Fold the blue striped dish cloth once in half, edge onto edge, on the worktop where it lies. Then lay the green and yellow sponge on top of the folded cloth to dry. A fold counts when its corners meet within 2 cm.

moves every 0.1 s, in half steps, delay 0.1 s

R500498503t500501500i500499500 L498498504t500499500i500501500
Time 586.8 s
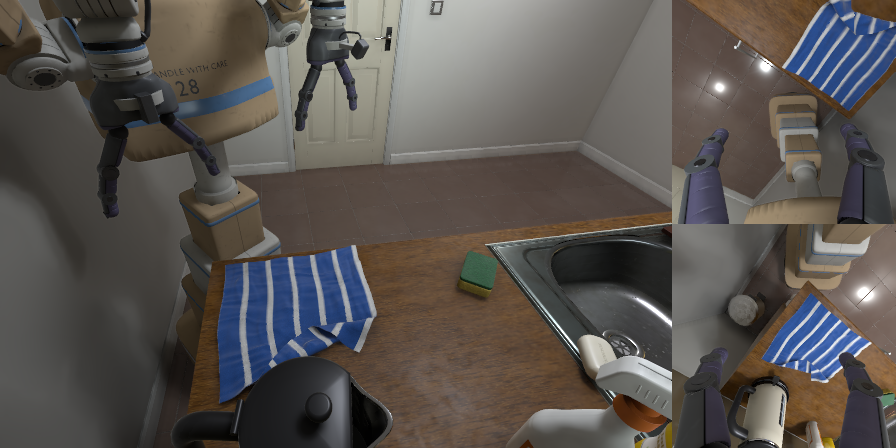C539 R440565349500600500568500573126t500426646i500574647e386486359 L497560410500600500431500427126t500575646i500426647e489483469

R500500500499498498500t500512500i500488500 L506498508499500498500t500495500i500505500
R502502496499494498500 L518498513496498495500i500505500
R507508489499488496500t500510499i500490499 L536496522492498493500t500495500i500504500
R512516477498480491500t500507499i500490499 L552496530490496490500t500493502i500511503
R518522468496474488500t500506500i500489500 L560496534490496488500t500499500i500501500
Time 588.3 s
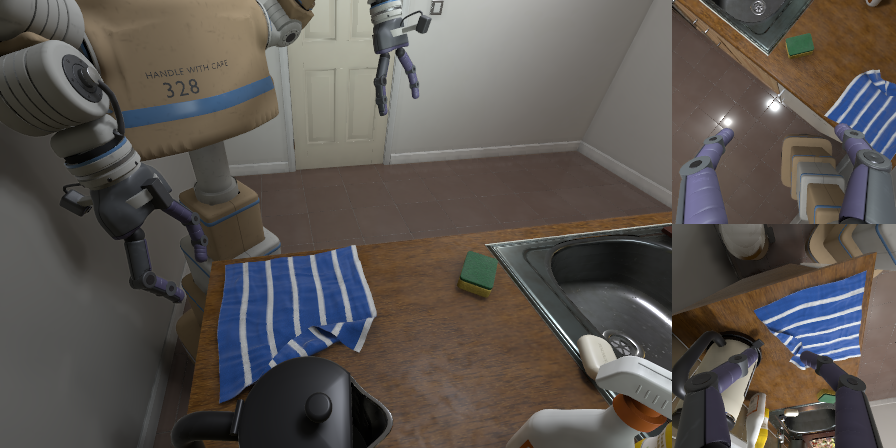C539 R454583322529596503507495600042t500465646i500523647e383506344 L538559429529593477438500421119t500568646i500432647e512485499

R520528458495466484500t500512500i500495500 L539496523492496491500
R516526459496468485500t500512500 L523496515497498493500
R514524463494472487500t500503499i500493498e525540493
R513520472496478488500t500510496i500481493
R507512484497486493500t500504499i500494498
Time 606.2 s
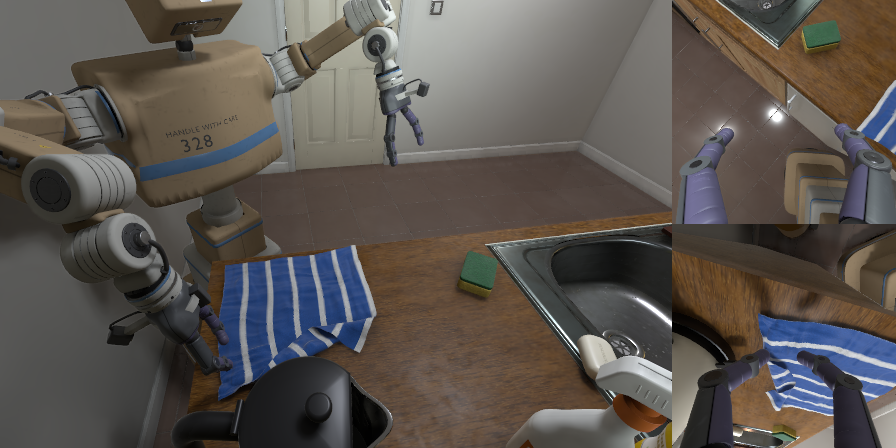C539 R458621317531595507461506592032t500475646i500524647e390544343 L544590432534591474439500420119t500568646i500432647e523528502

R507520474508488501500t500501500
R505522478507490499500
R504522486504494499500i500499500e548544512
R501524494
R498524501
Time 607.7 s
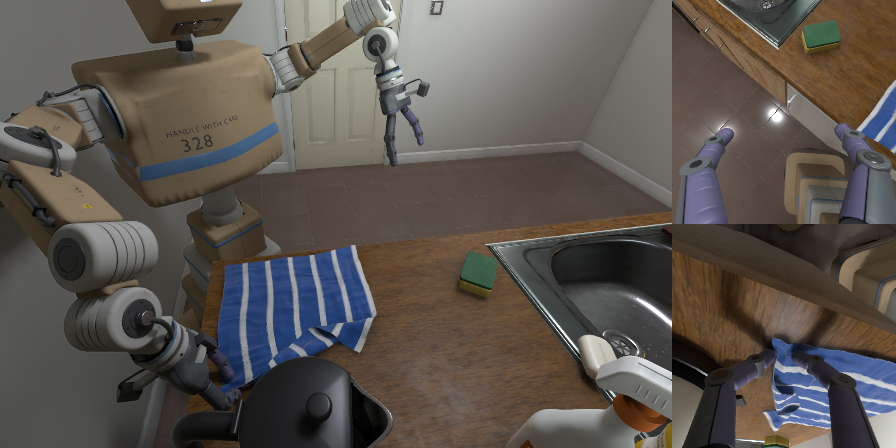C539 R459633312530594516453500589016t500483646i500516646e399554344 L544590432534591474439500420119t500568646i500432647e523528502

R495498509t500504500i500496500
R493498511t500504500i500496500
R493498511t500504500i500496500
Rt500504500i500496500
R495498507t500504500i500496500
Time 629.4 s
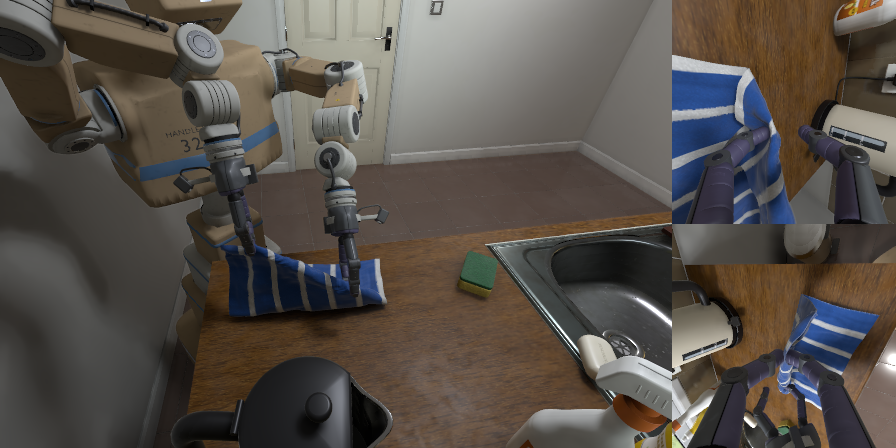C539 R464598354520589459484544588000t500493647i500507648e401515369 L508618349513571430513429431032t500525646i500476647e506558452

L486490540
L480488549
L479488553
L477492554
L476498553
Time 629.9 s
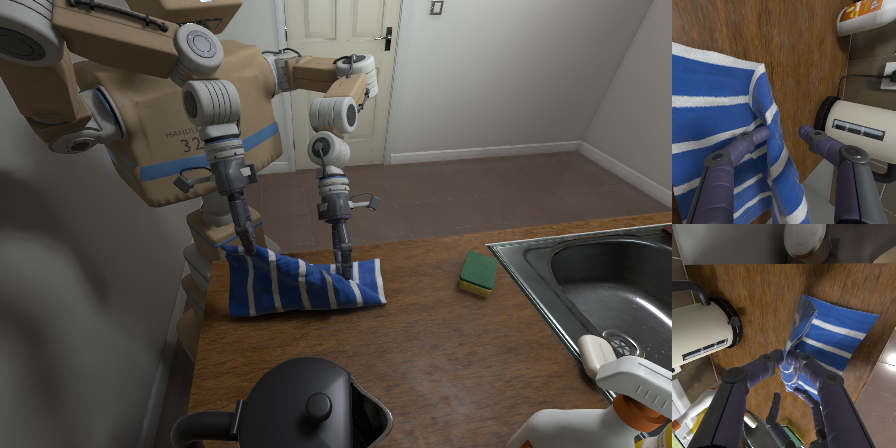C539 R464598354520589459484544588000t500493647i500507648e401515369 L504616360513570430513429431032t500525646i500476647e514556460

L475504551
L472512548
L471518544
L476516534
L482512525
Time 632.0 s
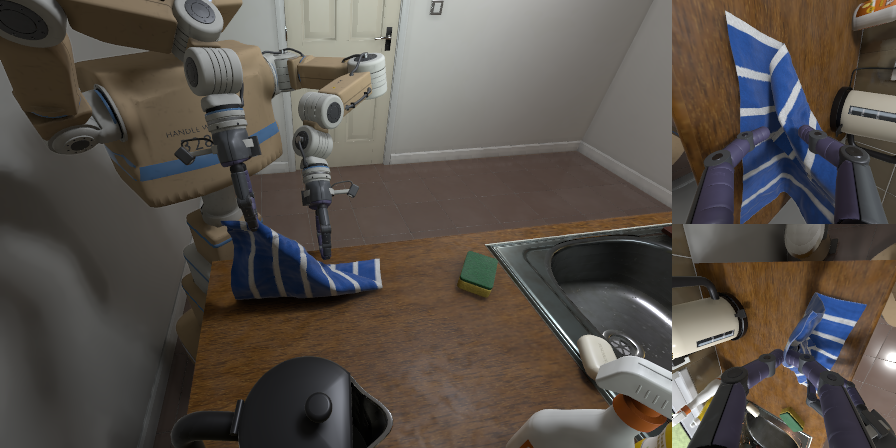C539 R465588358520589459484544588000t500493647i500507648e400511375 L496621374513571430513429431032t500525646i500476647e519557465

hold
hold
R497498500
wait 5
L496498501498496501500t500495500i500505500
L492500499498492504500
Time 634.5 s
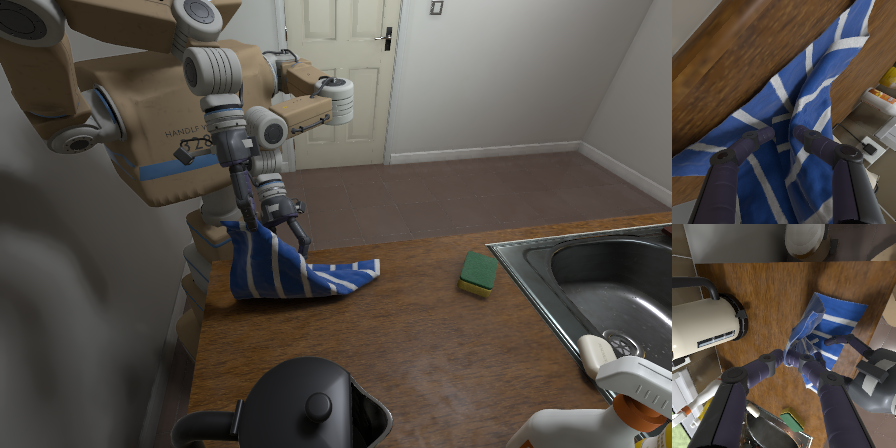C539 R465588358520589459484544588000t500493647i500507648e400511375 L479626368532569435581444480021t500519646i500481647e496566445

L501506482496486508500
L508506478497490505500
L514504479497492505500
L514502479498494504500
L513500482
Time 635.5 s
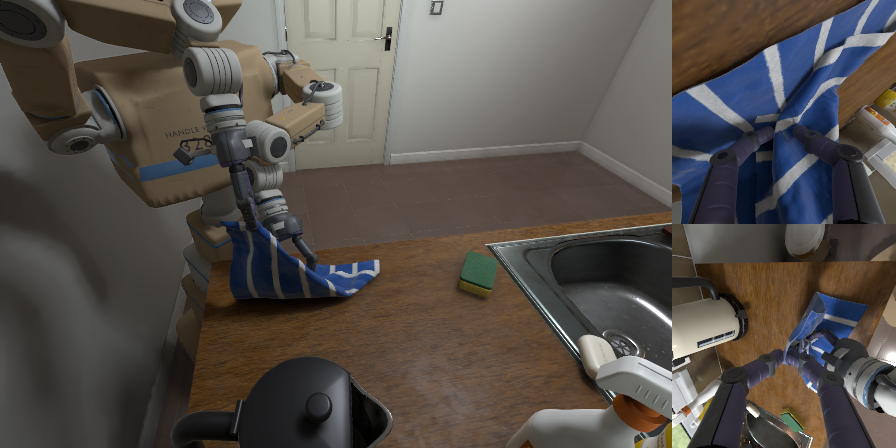C539 R465588358520589459484544588000t500493647i500507648e400511375 L483629359535570437586450492021t500519646i500481647e492568443

Lt500496500i500505500
hold
Lt500496500i500505500
Lt500496500i500505500
Lt500496500i500505500
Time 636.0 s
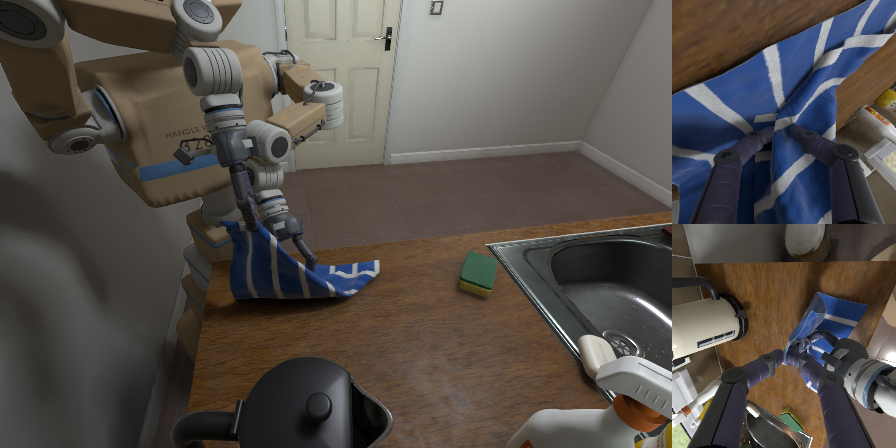C539 R465588358520589459484544588000t500493647i500507648e400511375 L483629358534569437586450492012t500515646i500486647e493568443

Lt500496500i500505500
Lt500496500i500505500
Lt500496500i500505500
Lt500496500i500505500
Lt500495500i500506500
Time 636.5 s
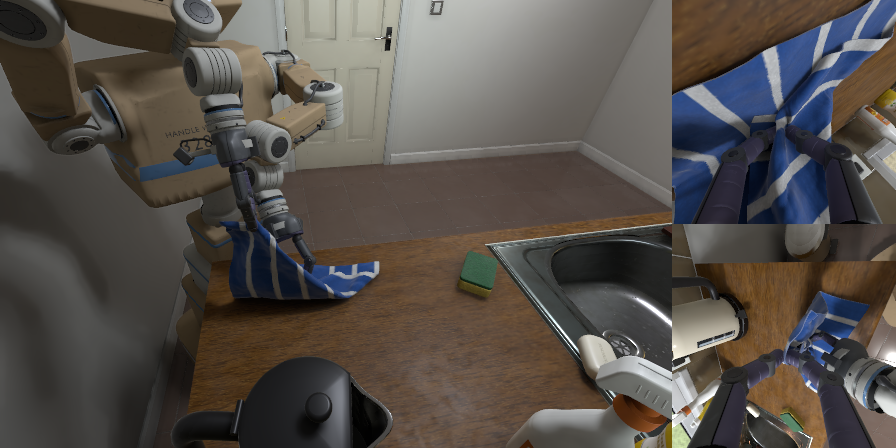C539 R465588358520589459484544588000t500493647i500507648e400511375 L483629359534569437586450492000t500509646i500492647e493568443

Lt500494499i500507499
Lt500497499i500504498
Lt500487494i500519491
Lt500477487i500532480
Lt500471482i500541471
hold
hold
Li500541471
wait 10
L502490506500504497500
L506484508502508496500
L510472510505512493500
L514464512507518492500
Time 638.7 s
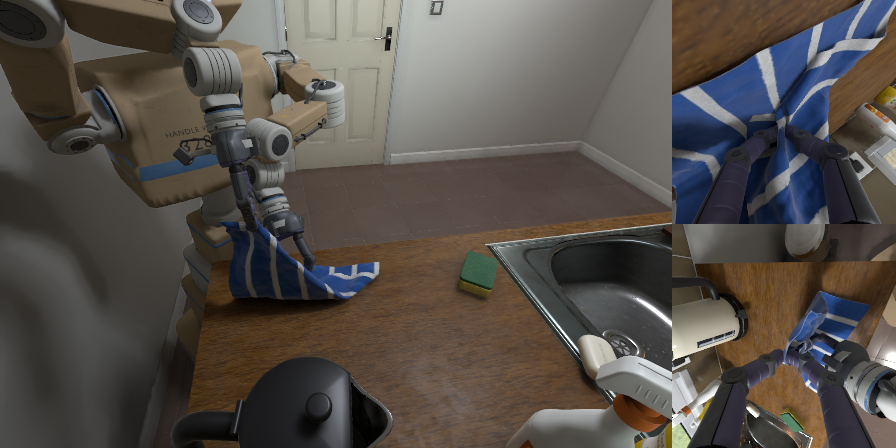C539 R465588358520589459484544588000t500493647i500507648e400511375 L483628359534569436585449489000t500508647i500492648e494567444

L518458513508522491500
L521458516510524490500
L522458518508524488500
L525460521508524488500
L527464527511526488500
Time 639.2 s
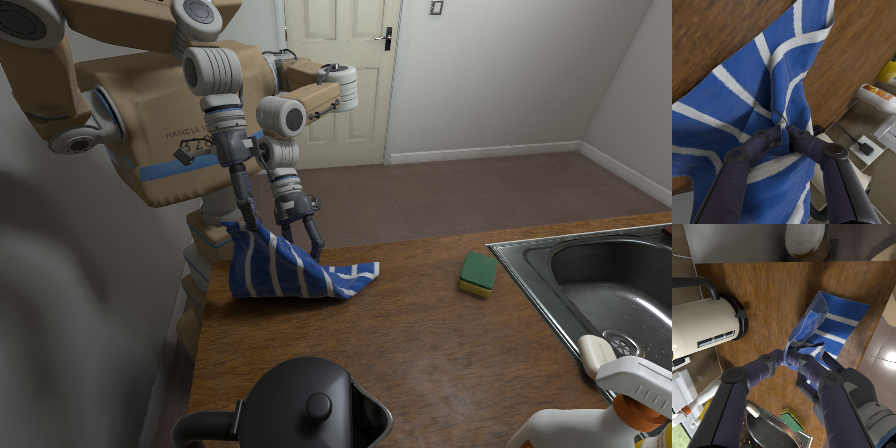C539 R465588358520589459484544588000t500493647i500507648e400511375 L488618362528571435577443470000t500508647i500492648e501559449

L529468530511528488500
L534472532510528487500
L535476534508526488500
L532478533510526490500
L529480530510524490500
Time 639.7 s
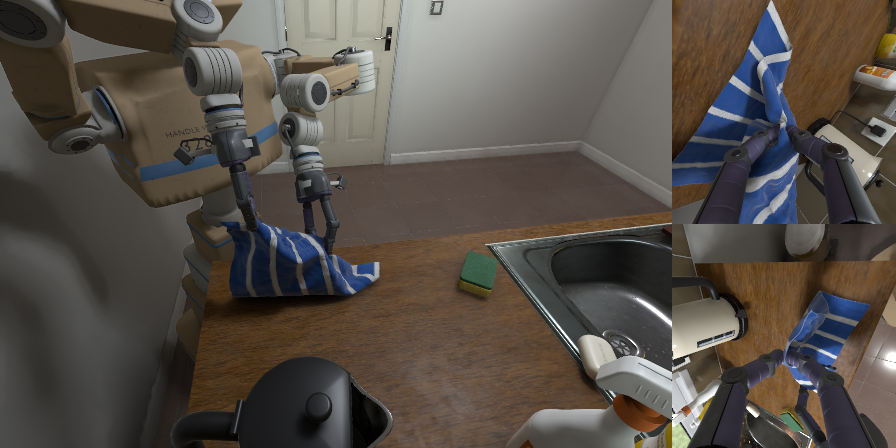C539 R465588358520589459484544588000t500493647i500507648e400511375 L496611369520574436560439448000t500508647i500492648e511552458

L520486522507516492500
L511490514503510495500
L505494509
hold
hold
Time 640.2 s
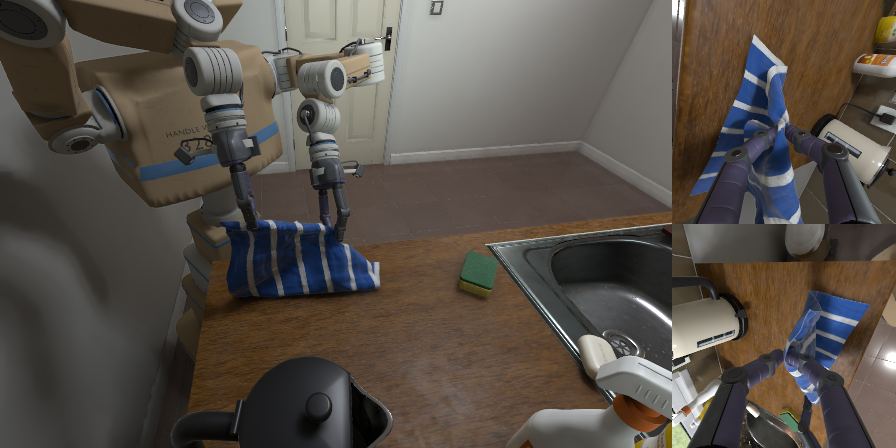C539 R465588358520589459484544588000t500493647i500507648e400511375 L501608374516576437548438438000t500508647i500492648e516550464

L498498501
hold
hold
hold
hold
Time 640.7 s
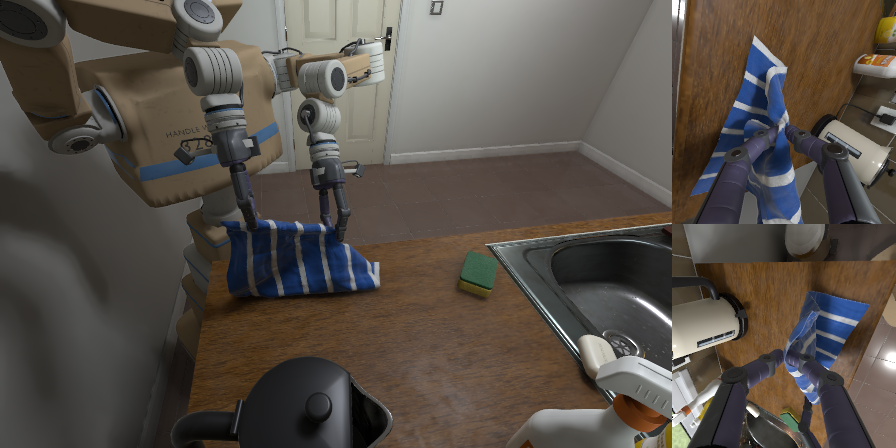C539 R465588358520589459484544588000t500493647i500507648e400511375 L501608374516576437548439438000t500508647i500492648e516550464

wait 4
R502506499 L501498502503504497500
R505516496 L507500502506508498500
R509524495 L518504503512516496500
R511526494 L527508504515522493500
R512526493 L529508505519528492500
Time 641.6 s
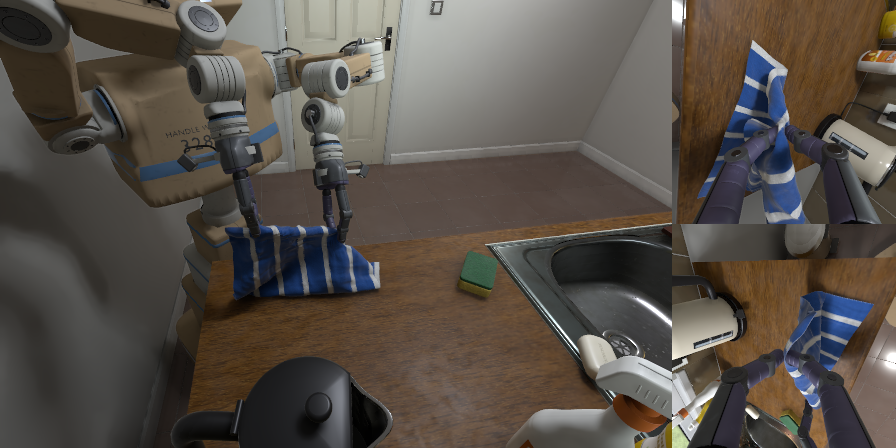C539 R467592357520589459484544588000t500493647i500507648e403514374 L504609374513580441541442430000t500508647i500492648e516549464

R511526491 L531510503521530491500
R509528492 L531510503522530490500
R509528492 L528512503522530490500
R506530495 L520514502521526491500
R502530496 L513514500517522492500
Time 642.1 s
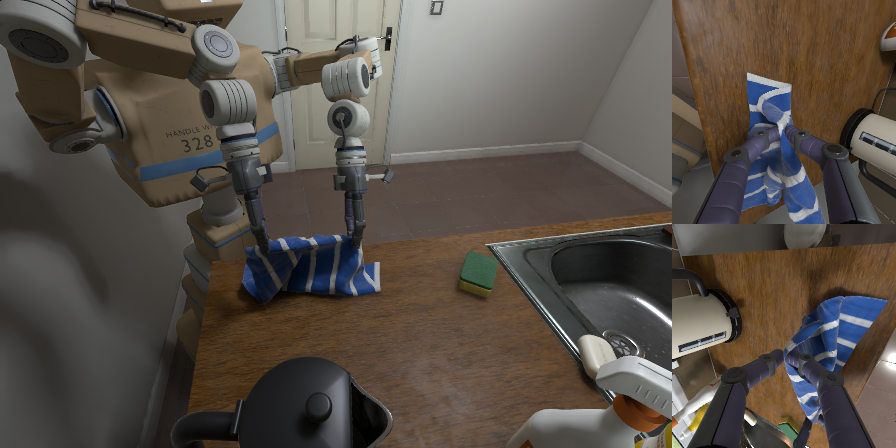C539 R470599355520589459484544588000t500493647i500508648e406517372 L511613375506588453519453414000t500508647i500492648e513547461

R499530498t500518491i500474486 L506520498512518493500
R496532501t500521489i500470483 L499528496511514494500
R494530502t500523487i500467480 L493532495509512495500
R490530503t500525485i500464476e508512494 L488532494507510497500
R491526505t500524486i500465478 L487528493506508498500
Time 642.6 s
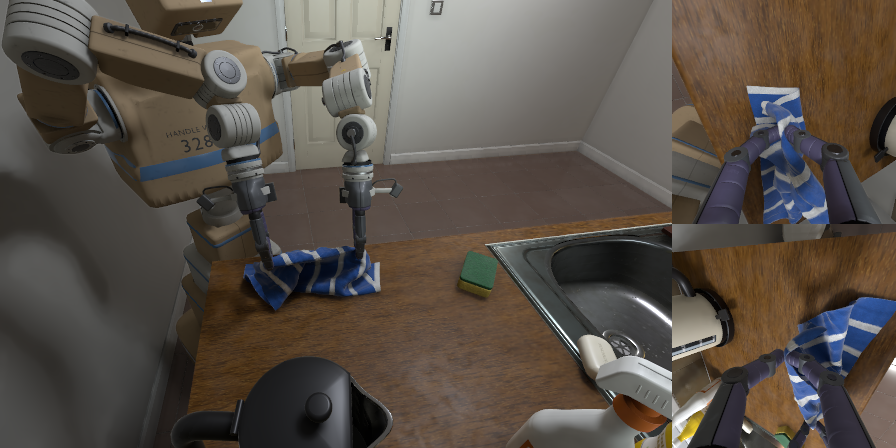C539 R470608354520589459484544588000t500494647i500507648e409522370 L513621373505593464501464407000t500508647i500492648e504550452

R491520505t500520489i500470483 L488522494503506497500
R495510504t500515493i500478489 L492510499502504499500
hold
hold
hold
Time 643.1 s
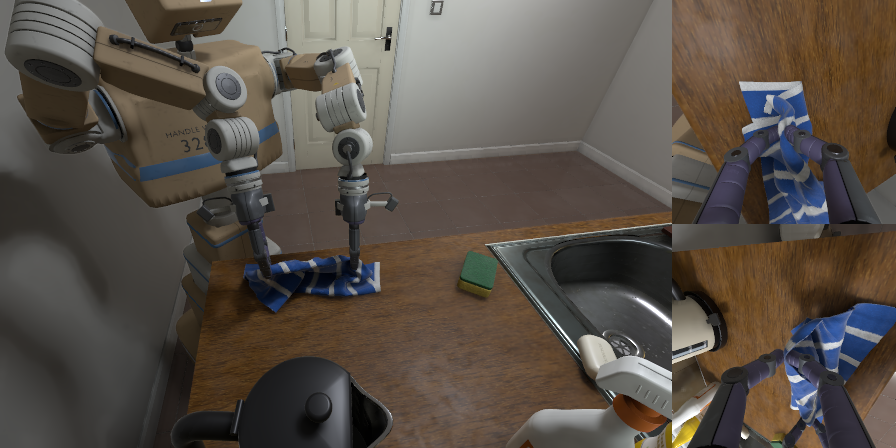C539 R469613354520589459484544588000t500494647i500508648e410523369 L511625372504594466497466406000t500508647i500492648e501552450

hold
hold
L499498506
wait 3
L498502501
L499504498
L497506497
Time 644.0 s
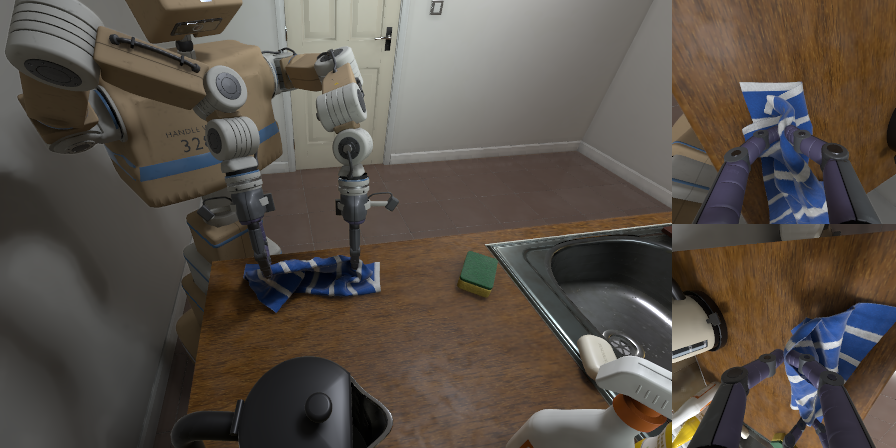C539 R469612354520589459484544588000t500494647i500508648e410523369 L511625372504594466497466406000t500508647i500492648e501552450

L496506498
L498504501t500481489i500530481
Lt500499496i500507493
Lt500512499i500489498
Lt500514500i500485499
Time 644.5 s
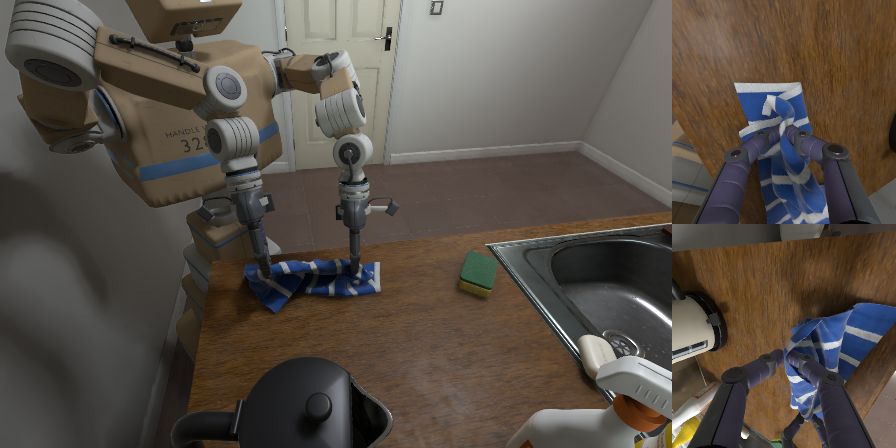C539 R469612354520589459484544588000t500494647i500508648e410523369 L511627371504594466497467406000t500509645i500493646e499553448

Lt500514501i500483501
Lt500505500i500492501
Li500498501
hold
L497498503t500499500i500501500
L497498500
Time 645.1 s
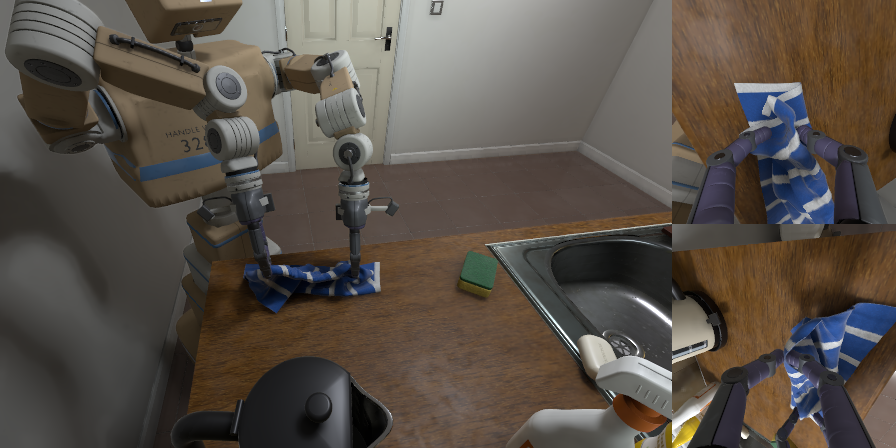C539 R469612354520589459484544588000t500494647i500508648e410523369 L511627371504594466497466406028t500522646i500478647e499553448

L499498498
L499498498
L499496498
L497496500
L497490505497498500500
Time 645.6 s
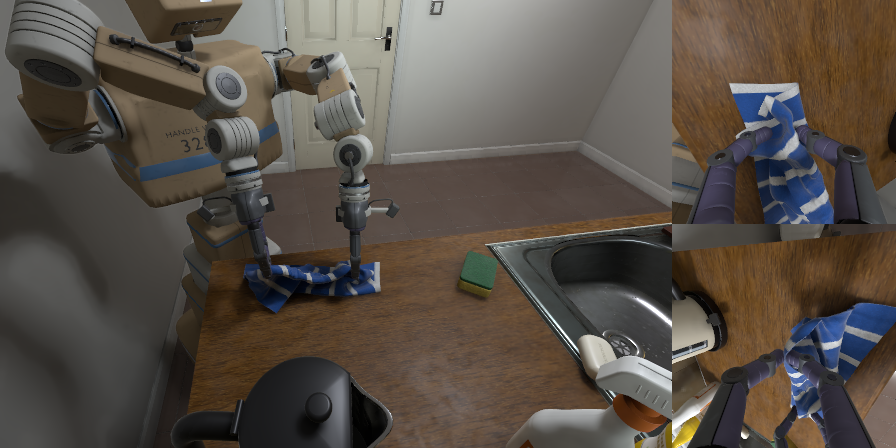C539 R469612354520589459484544588000t500494647i500508648e410523369 L511627369504594466497467406026t500522646i500479647e496554446

L496482511494494502500
L498468520490490503500
L496460527485486504500
L492460532483482504500
L489468537478480505500
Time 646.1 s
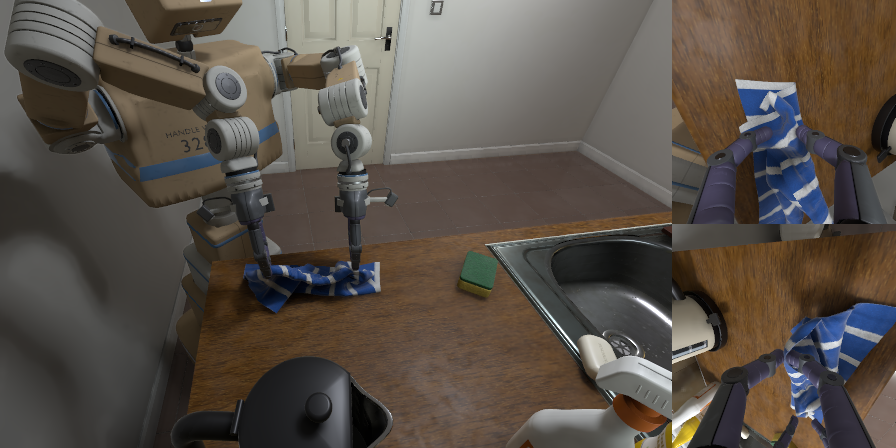C539 R469612354520589459484544588000t500494647i500508648e410523369 L511621372505592460504460408026t500522646i500479647e506551454

L487482544477478506500
L483496549475476507500
L480506549477476506500
L479510550477478506500
L479510548477478506500
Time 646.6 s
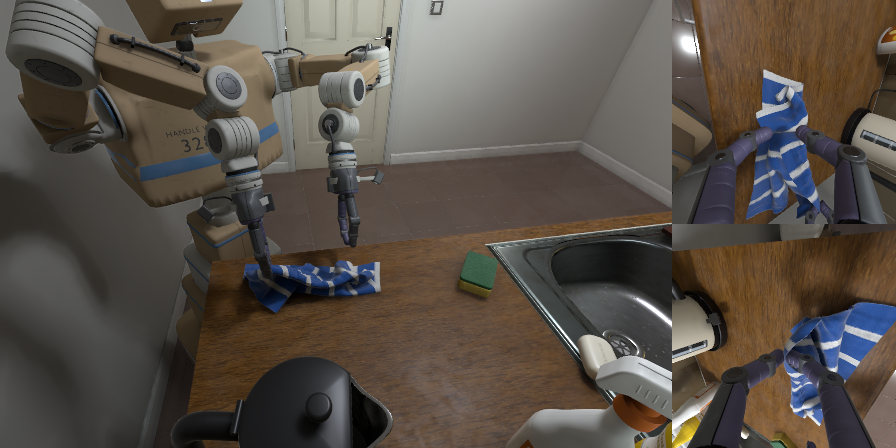C539 R469612354520589459484544588000t500494647i500508648e410523369 L507618383512580442526441424026t500522646i500479647e524555472

L483508542479480506500
L485506530485486504500
L489504519491492502500
hold
hold
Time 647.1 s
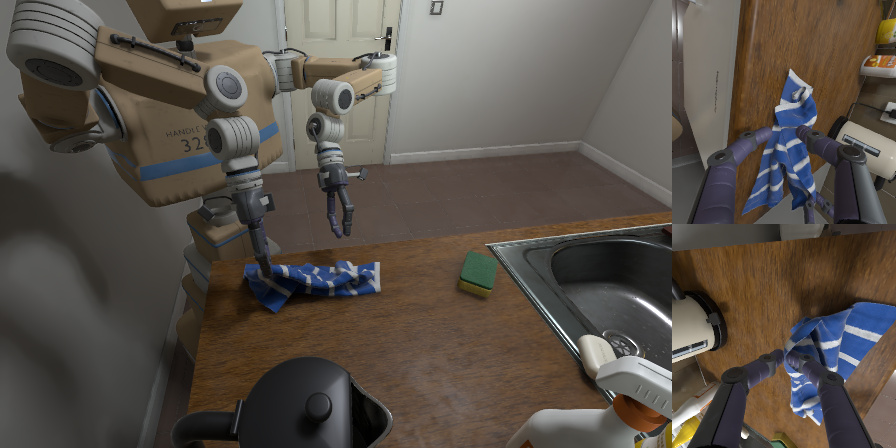C539 R469612355520589459484544588000t500494647i500508648e410523369 L504620391518572433538432437026t500522646i500479647e527559477

hold
L497496503
hold
R500490503 L496500498501498502500
R502484506 L495506494501494502500
R505478509 L492512491501488502500e484498474
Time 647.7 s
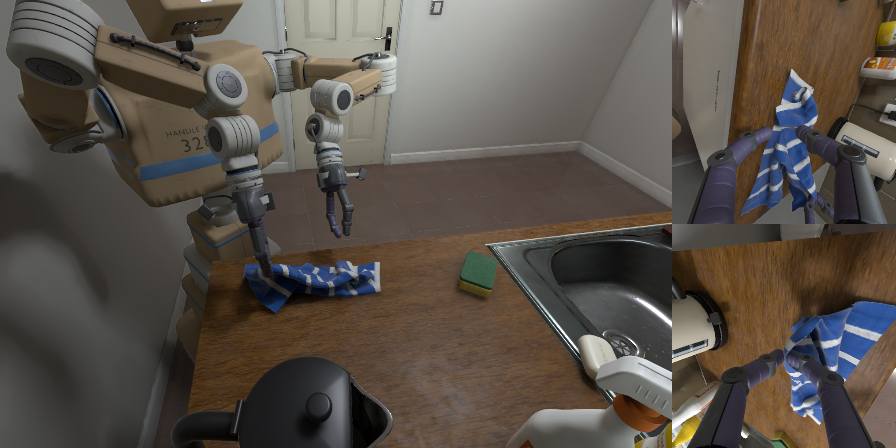C539 R470611355520589459484544588000t500494647i500508648e410523370 L504621390518572434539433437026t500522646i500479647e526559476

R508474509 L490516488501484502500
R508472509 L489518486501484502500
R508472509 L489518486501484502500
R509474511 L489520486501484502500
R509474511 L489518486501484502500
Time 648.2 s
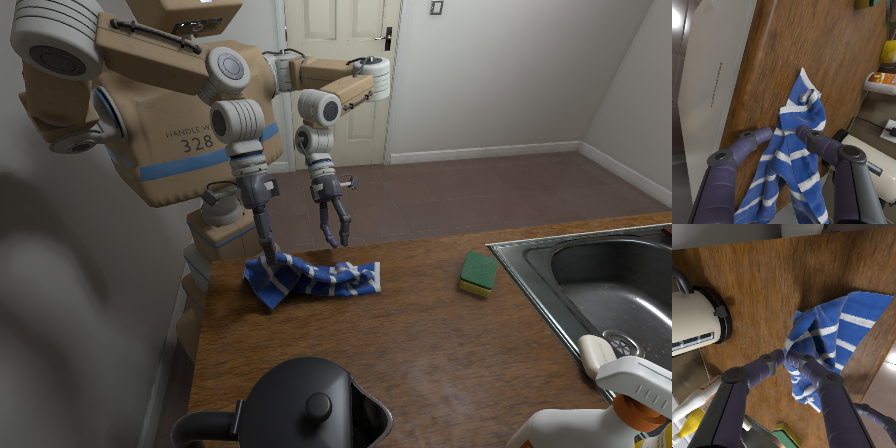C539 R472605357520589459484544588000t500494647i500508648e410520373 L502626387526574438549434443026t500522646i500479647e521560467

R508476509 L491514489501486502500
R505480506 L492508493501490502500
R501488504
hold
hold
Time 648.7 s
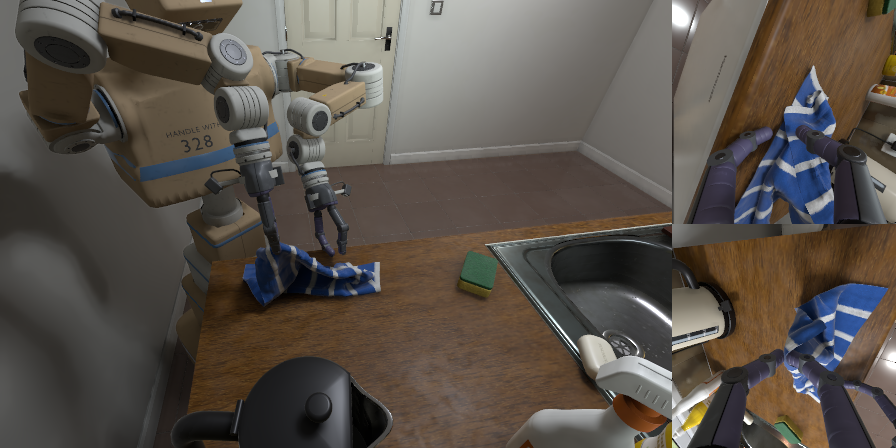C539 R474601358520589459484544588000t500494647i500508648e411519375 L501629385530575440554435446026t500522646i500479647e517561462

hold
hold
hold
L499496498
hold
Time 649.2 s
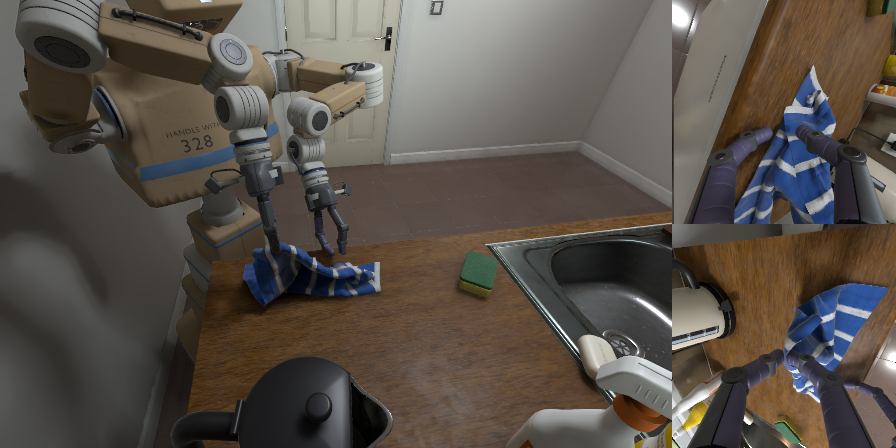C539 R474601358520589459484544588000t500494647i500508648e411519375 L501628385530575440554435446026t500522646i500479647e517561462

hold
hold
hold
R500490510
R504482517
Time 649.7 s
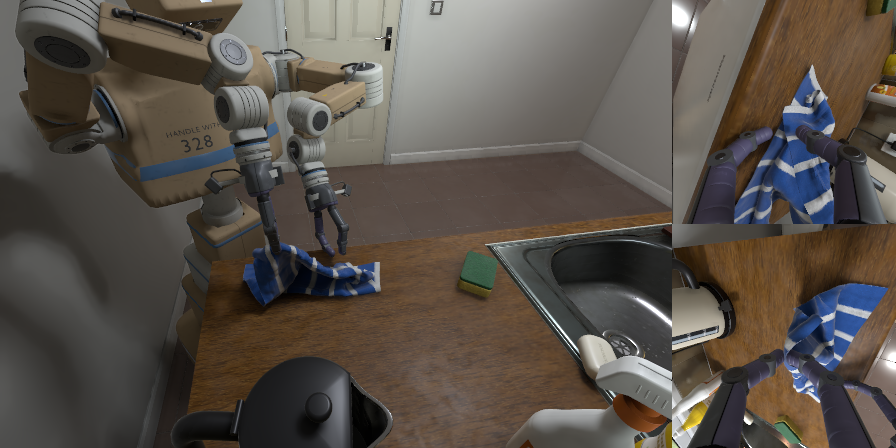C539 R474601358520589459484544588000t500494647i500508648e411519375 L501628384530575440554435446026t500522646i500479647e517561462

R506474523
R506470526
R505468529
R505470529
R506472526
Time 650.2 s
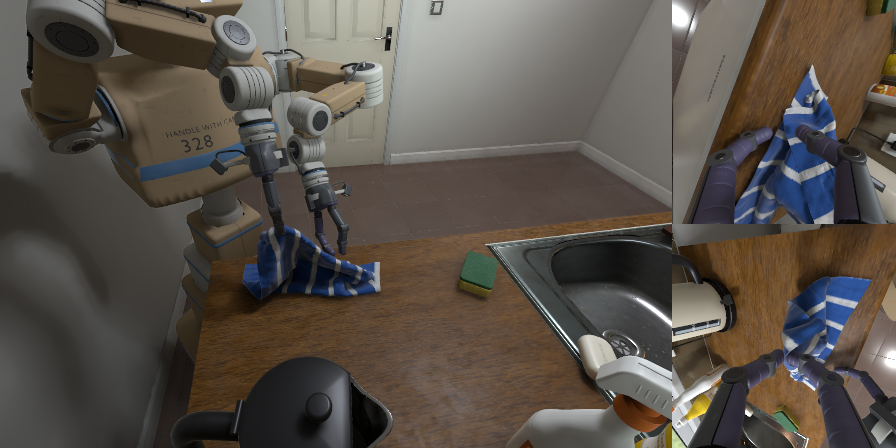C539 R476594365520589459484544588000t500494647i500508648e411516381 L501628384530575440554435446026t500522646i500479647e517561462

R504478517
R500486510
hold
hold
hold
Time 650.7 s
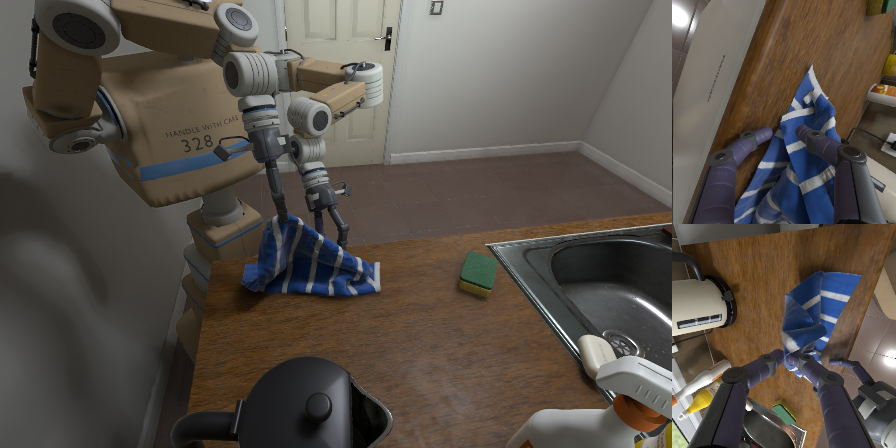C539 R477591368520589459484544588000t500494647i500508648e412515384 L501628384530575440554435446026t500522646i500479647e517561462

hold
L496498501498496501500t500496500i500505500
L494498499495490504500
L492498499492482506500t500499500i500501500e486494486
L489498499490476510500t500494498i500509497e480482478
L486498496489470512500t500501500i500501500e469476474
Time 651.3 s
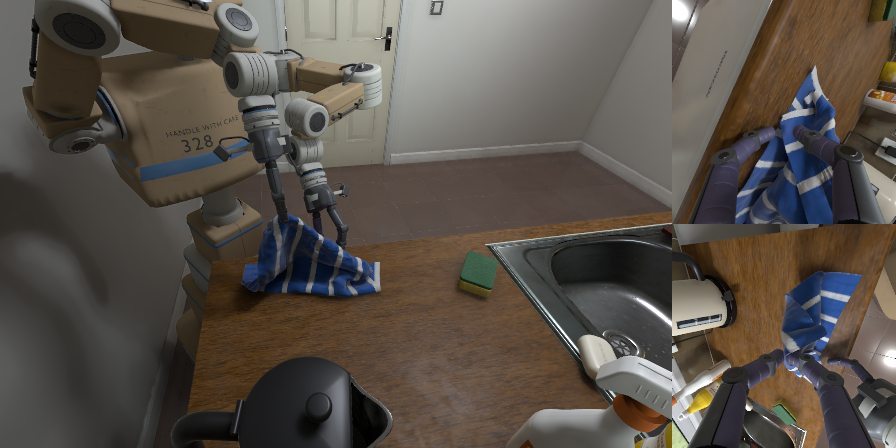C539 R477591368520589459484544588000t500494647i500508648e412515384 L501629384532574440559435452019t500518646i500482647e515561460

L486498496487468513500t500494499i500510497e463470470
L486498496487466513500t500490496i500516493e456468468
L485498497487466513500t500502501i500498501e454476468
L486496496487466513500t500505502i500491503e453478471
L488498494486466514500e456482474
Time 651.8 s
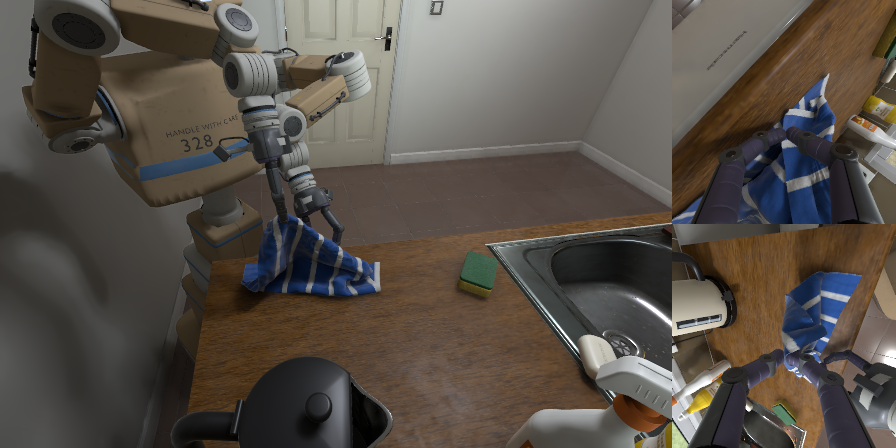C539 R477591368520589459484544588000t500494647i500508648e412515384 L497629383541571443578440482005t500513644i500492644e503553451

L491498495488470510500e464490480
L492498496491476508500i500498501e469494484
L491498489494486505500e474496487
L492498478e481502489
L497500474e488508492
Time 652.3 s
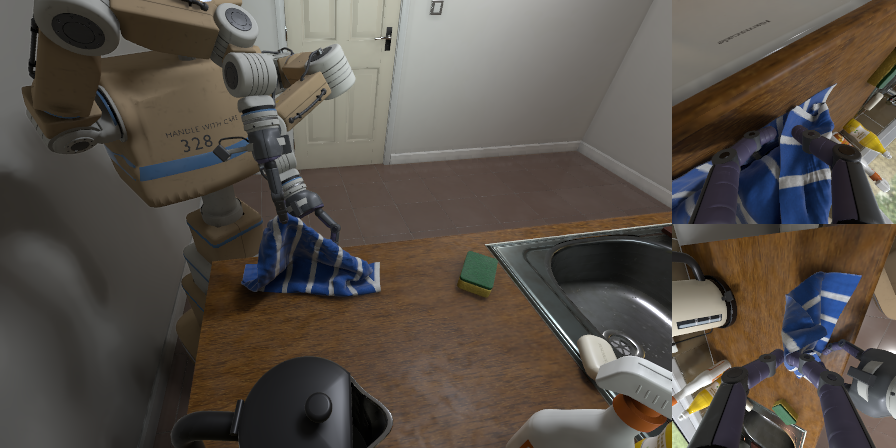C539 R477591368520589459484544588000t500494647i500508648e412515384 L496629381547569446584446503017t500517646i500483647e495551447

L504498476
L512498483
L520498489e519514508
L522498495e519510508
L519498498e514508504
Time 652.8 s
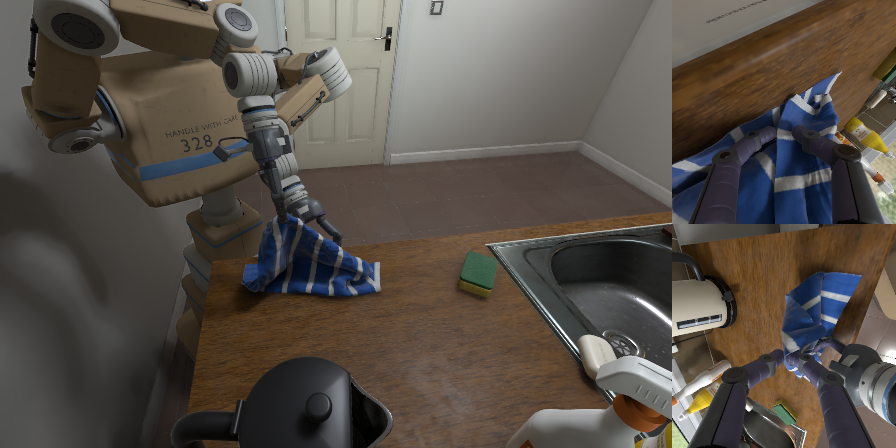C539 R477591368520589459484544588000t500494647i500508648e412515384 L498629375547569446584446503017t500517646i500483647e495552446

L512496498e508502504
hold
hold
hold
L497498503t500496500i500505500
L494498502
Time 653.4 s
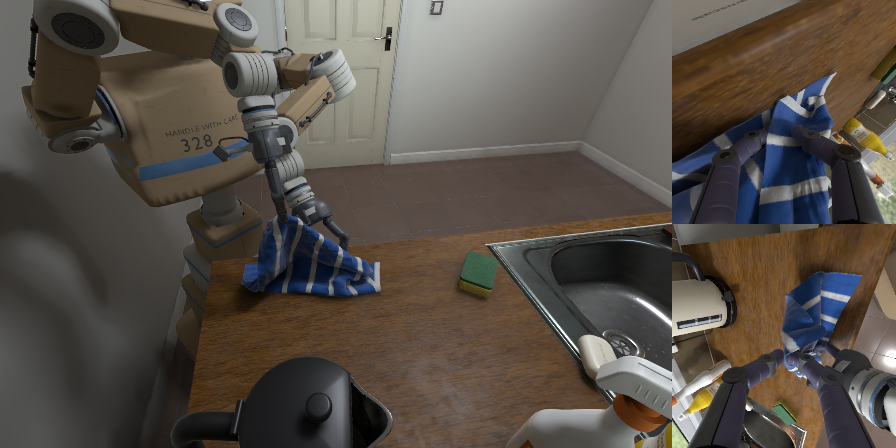C539 R477591368520589459484544588000t500494647i500508648e412515384 L501629374547569446584446503017t500517646i500483647e497553447

Lt500496500i500505500
Lt500496500i500506500
L497498503t500496500i500505500
L494498502t500496500i500506500
Lt500496500i500506499
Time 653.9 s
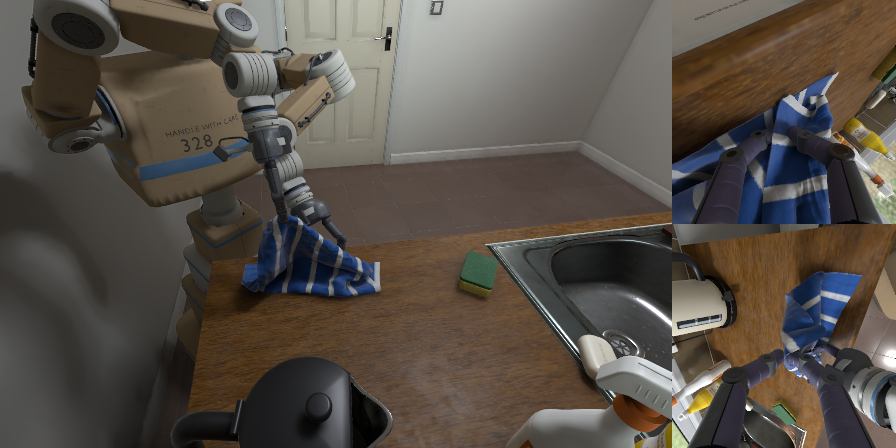C539 R477591368520589459484544588000t500494647i500508648e412515384 L500629374547569446584446503003t500511646i500491647e496553447

L496498501t500496500i500506499
Lt500494500i500507499
Lt500496499i500505499
Lt500488494i500518491
L500496503t500478487i500533480
L503488503t500471482i500541470
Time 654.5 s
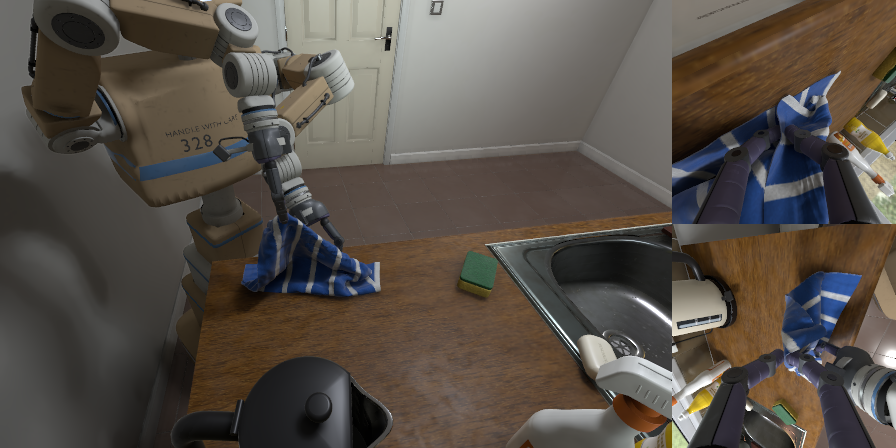C539 R477591368520589459484544588000t500494647i500508648e412515384 L499630374547569446584446503000t500509647i500493648e496553446

L505478503
L508470504i500541471
L511468504
L510470502
L507474502
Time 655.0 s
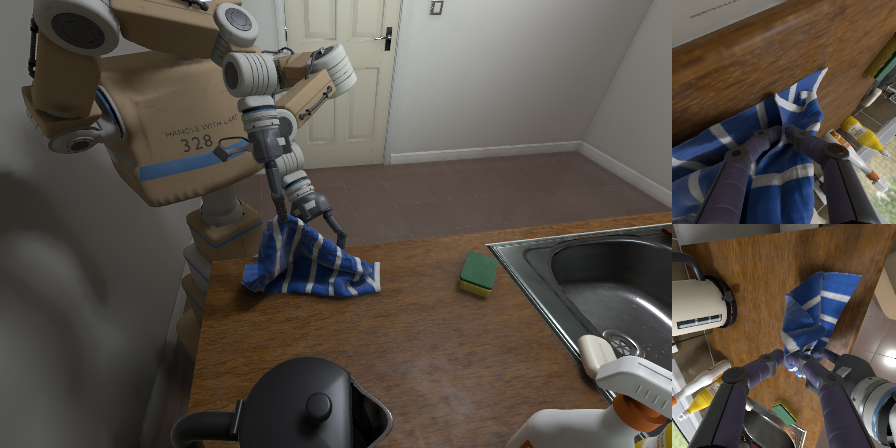C539 R477591368520589459484544588000t500494647i500508648e412515384 L501624374547569446584446503000t500508647i500493648e498549448

L503484503
hold
hold
R496494501 L502490499502504496500
R493492501 L503480497505512493500
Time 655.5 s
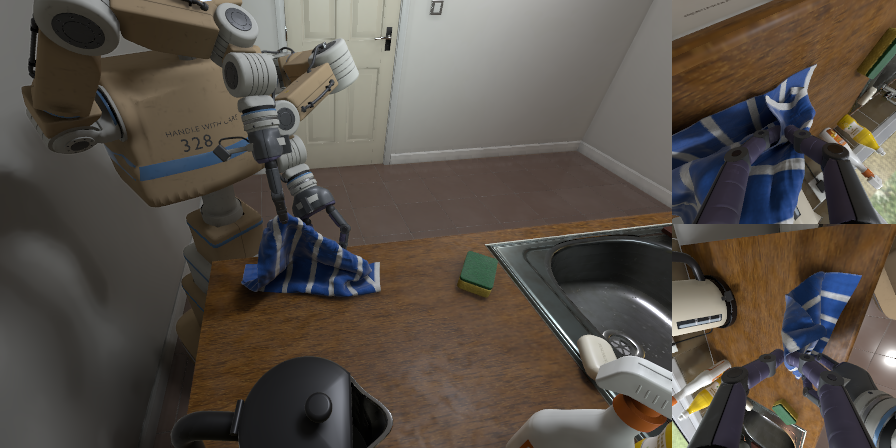C539 R477591368520589459484544588000t500494647i500508648e412515384 L502622374547569446584446503000t500508647i500493648e498548449

R492490499 L507468497508520488500
R492490499 L510460497510526484500
R492492499 L512456493511528481500
R492492499 L512454493511530481500
R489488499 L512454493511530481500
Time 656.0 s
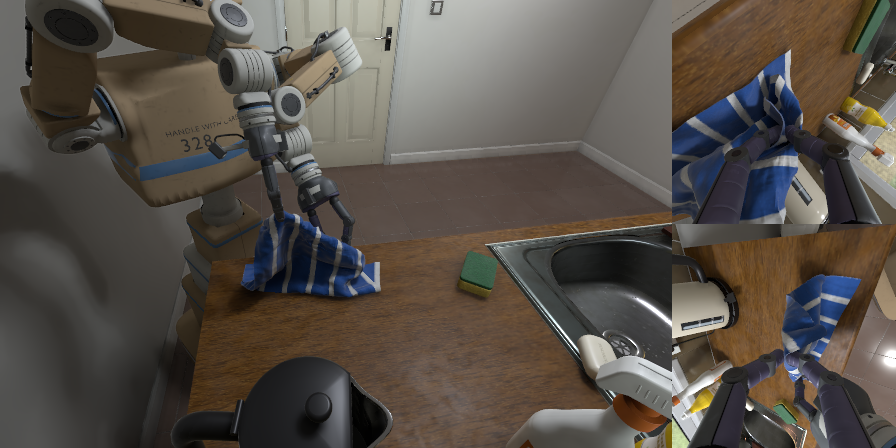C539 R475590367520589459484544588000t500494647i500508648e410514383 L505613372545568442574436482000t500508647i500493648e500541453

R487486497 L511454494511530481500
R485484497 L512454493511530481500
R485484497 L512456493511528481500
R483484495 L512454493511528481500e501470520
R483484495 L511454494511530481500
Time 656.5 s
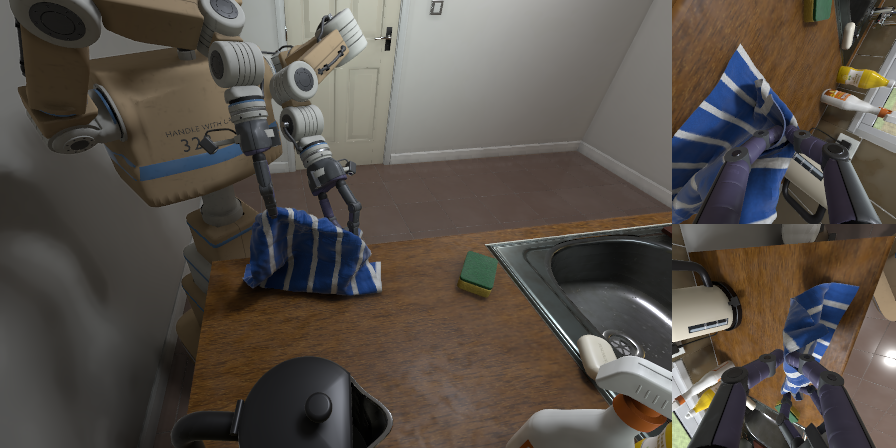C539 R472586366520589459484544588000t500494647i500508648e406512381 L508602370540567438554428457000t500508646i500493648e502533459

R485484497e484488503 L511454494511530481500
R486486498e485486507 L512454493511528481500
R487488497e488490507 L512454493512528480500
R490490498e491494505 L512454493512530480500
R492492499e494496502 L512456493511530481500
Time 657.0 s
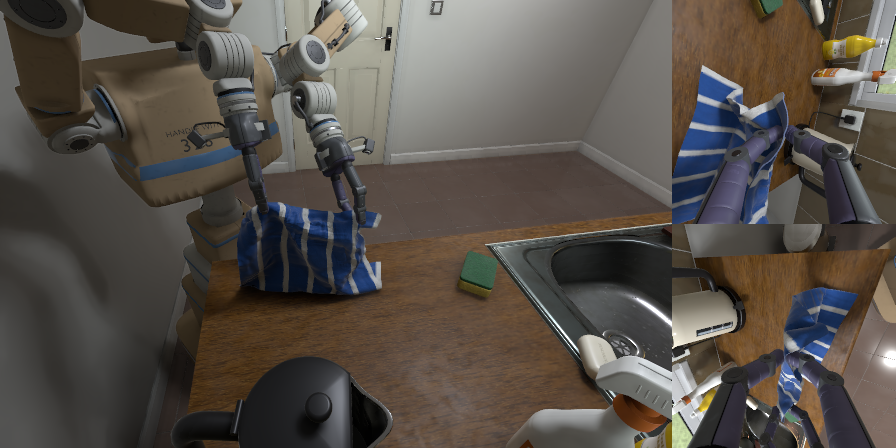C539 R469584365520589459484544588000t500494647i500508648e402509382 L511591367535567435531426440000t500507646i500493648e502527463

R492492499e494496499 L512456493509528482500
R492490499 L509464495509522485500
R492490499 L506474498507516489500
L500486500
hold
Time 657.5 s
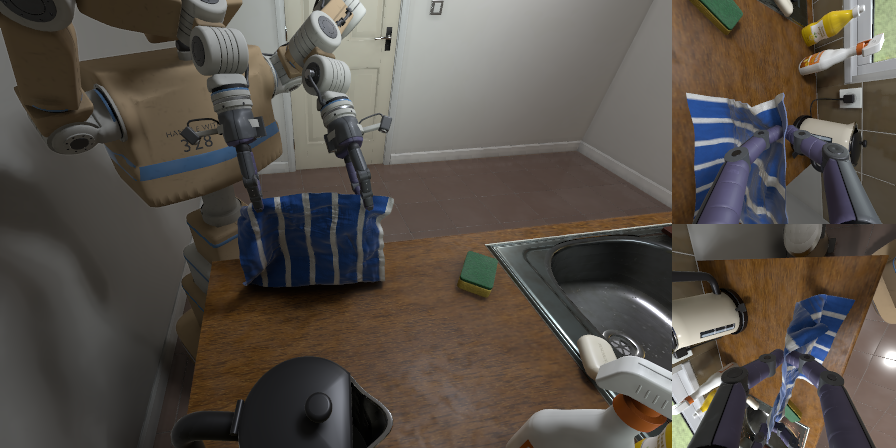C539 R467582364520589459484544588000t500494647i500508648e400507382 L514582365530568434505429429000t500507646i500492648e501523466

hold
hold
hold
hold
hold
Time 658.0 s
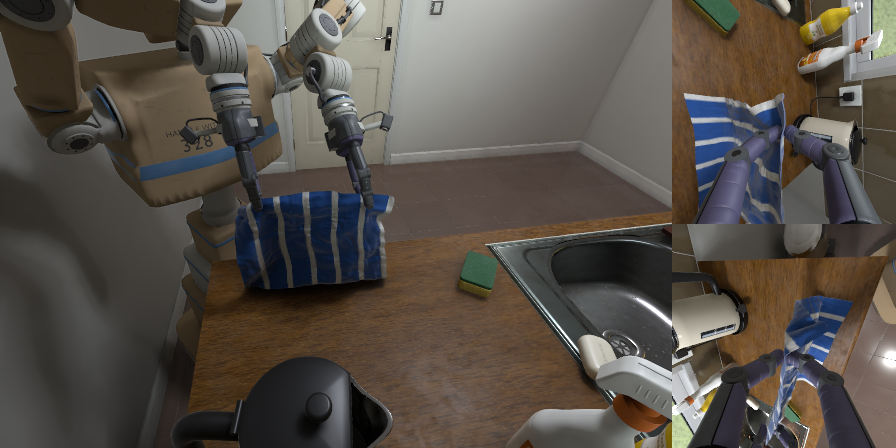C539 R467582364520589459484544588000t500494647i500508648e400507383 L514582365530568433505429430000t500507646i500492648e501523466

hold
L498496501
hold
hold
hold
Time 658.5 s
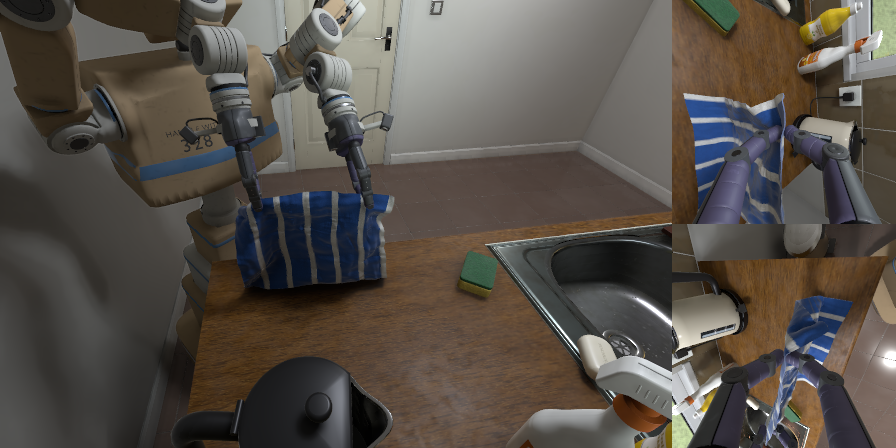C539 R467582364520589459484544588000t500494647i500508648e400507383 L514582365530568433505429430000t500507646i500492648e501523465

hold
hold
R498498501 L498498501500502500500
R499502493 L501504494
R502508480 L506510485500504503500
